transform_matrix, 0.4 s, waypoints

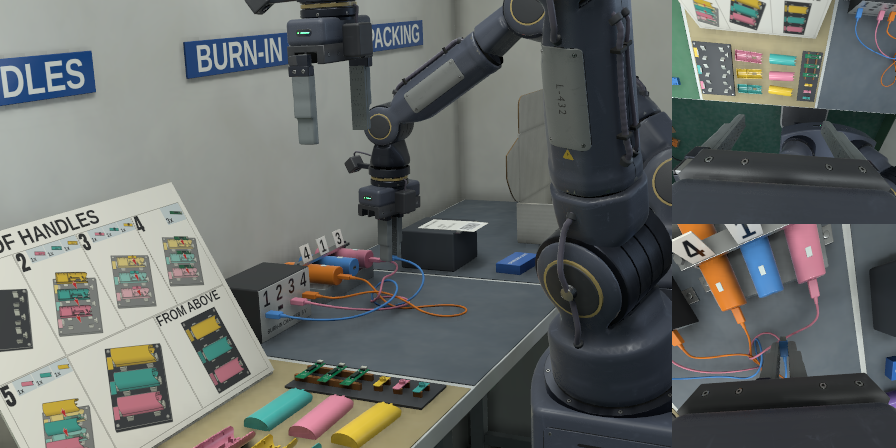R 546 -252 76, 5 -1 -100, -23 -97 0, 11. L 354 240 360, 0 0 -100, 0 -100 0, 110. Base. Camera -200 1194 488, 50 -84 -21, -87 -49 -6
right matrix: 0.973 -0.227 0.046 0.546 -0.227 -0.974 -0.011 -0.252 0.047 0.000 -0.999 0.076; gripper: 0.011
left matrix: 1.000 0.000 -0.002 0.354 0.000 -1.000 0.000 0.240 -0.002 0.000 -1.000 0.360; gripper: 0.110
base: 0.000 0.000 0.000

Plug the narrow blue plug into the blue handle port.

right matrix: 0.999 0.006 0.050 0.586 0.006 -1.000 0.002 -0.257 0.050 -0.002 -0.999 0.057; gripper: 0.000
